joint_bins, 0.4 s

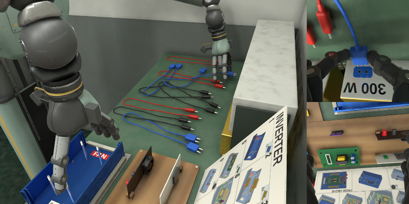R joints 123 50 -124 117 -74 15 62, 474 -281 215, 0 0 -100, 0 100 0, 126, tips 0 -75 145, 23 74 147, 0 74 147, -23 74 147. L joints 55 61 -62 71 -62 -8 -10, 620 476 42, 33 -12 -94, 20 98 -6, 21, tips 0 21 144, 23 -79 145, 0 -17 146, -23 -78 145. Torso joints 780. Base. Camera 759 -522 567, -38 73 -57, 91 42 -7

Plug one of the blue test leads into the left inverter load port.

128 128 128 128 128 128 128 255 128 128 128 128 128 128 128 128 128 128 128 128 137 116 125 107 124 129 117 12 128 128 128 128 128 128 128 128 128 128 128 128 128 128 128 128
